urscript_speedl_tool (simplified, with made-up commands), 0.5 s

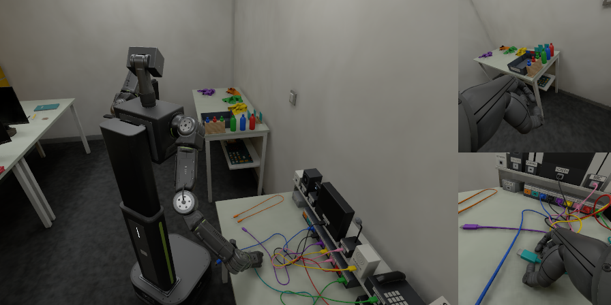R 105 982 672, -10 87 48, 98 0 22, 15, tips 14 20 90, 14 58 91, 5 36 62, -8 34 55, -18 33 50. L -434 718 1496, 45 87 -21, -42 0 -91, 4, tips 15 -27 91, 15 -51 92, 6 -36 62, -8 -34 56, -18 -33 50. Base. Camera 980, 0 53 85, 100 -1 0

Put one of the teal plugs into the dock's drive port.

right: speedl(in_tool([0.001, 0.000, 0.005, 0.03, 0.00, 0.04]), a=5)
right: rq_move(211)
right: set_thumb([0.000, 0.002, 0.002])
right: set_index([-0.002, -0.002, 0.002])
right: set_middle([0.000, 0.000, 0.000])
right: set_ring([0.000, 0.000, 0.000])
right: set_little([0.000, 0.000, 0.000])
left: speedl(in_tool([-0.001, 0.000, 0.000, 0.00, 0.00, 0.00]), a=5)
left: rq_move(243)
left: set_thumb([0.000, 0.000, 0.000])
left: set_index([0.000, 0.000, 0.000])
left: set_middle([0.000, 0.000, 0.000])
left: set_ring([0.000, 0.000, 0.000])
left: set_little([0.000, 0.000, 0.000])
set_base([0.000, 0.000, 0.000])
